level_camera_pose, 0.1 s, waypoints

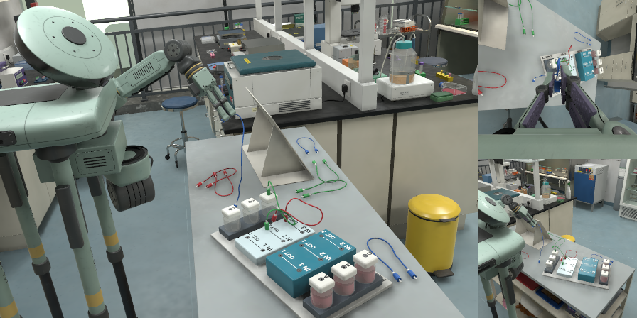R -73 423 1296, 55 77 -34, 23 -53 -82, 11. Base. Camera 750, -3 41 91, 100 8 0
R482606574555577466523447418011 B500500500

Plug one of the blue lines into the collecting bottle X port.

R483606575555576466523447418009 B493495500
